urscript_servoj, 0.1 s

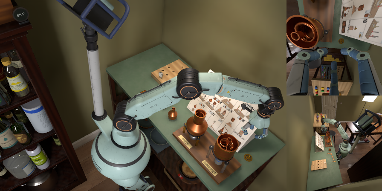R joints 43 38 62 3 78 -19, 454 -410 1138, 0 1 -100, 91 -41 -1, 41, tips 0 -28 146, 24 14 146, -25 14 147. Torso joints 318. Base. Camera -357 -644 2157, 38 54 -75, 82 -57 0
servoj([0.7476, 0.6559, 1.0740, 0.0569, 1.3655, -0.3332])
rq_move(182)
set_thumb([0.000, -0.028, 0.146])
set_index([0.024, 0.014, 0.146])
set_middle([-0.025, 0.014, 0.147])
set_torso([0.318])
set_base([0.000, 0.000, 0.0000])

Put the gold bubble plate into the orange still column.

servoj([0.7422, 0.7217, 1.0018, 0.0571, 1.3722, -0.3189])
set_thumb([0.000, -0.029, 0.146])
set_index([0.025, 0.014, 0.146])
set_middle([-0.025, 0.014, 0.146])
